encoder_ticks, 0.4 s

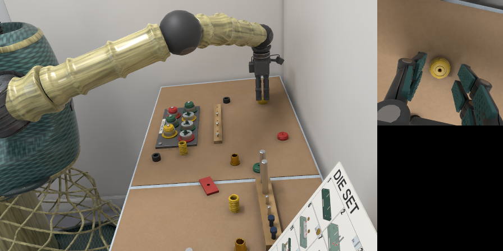R joints 106 5 55 63 -58 -70 67, 913 67 45, 0 0 -100, -36 -93 0, 54. Torso joints 533. Base. Camera 447 -1187 676, 10 87 -49, 97 -19 -13
3257,2111,2671,2761,1386,1252,2811,54,533,0,0,2048

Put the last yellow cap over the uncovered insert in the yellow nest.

3251,2108,2665,2760,1385,1260,2811,54,533,0,0,2048
